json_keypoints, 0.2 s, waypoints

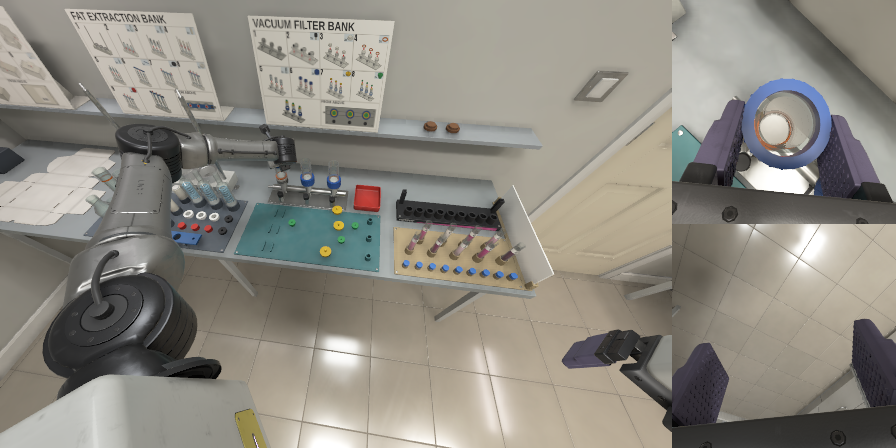R 464 -138 1199, 0 0 -100, 0 -100 0, 94. L 416 757 961, 8 71 -70, 99 -11 0, 56. Head 55 54. Camera 201 60 1515, 33 48 -81, 82 -57 0
{"right": {"points": [464.3, -137.6, 1319.4, 464.3, -80.6, 1199.3, 464.3, -194.6, 1199.4]}, "left": {"points": [406.5, 671.2, 1044.2, 453.4, 753.0, 960.9, 378.2, 761.0, 960.7]}, "head": [0.966, 0.949]}

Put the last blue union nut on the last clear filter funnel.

{"right": {"points": [464.2, -137.6, 1319.4, 464.2, -80.6, 1199.3, 464.2, -194.6, 1199.4]}, "left": {"points": [407.0, 671.8, 1041.3, 448.8, 753.8, 957.7, 383.5, 761.1, 958.0]}}
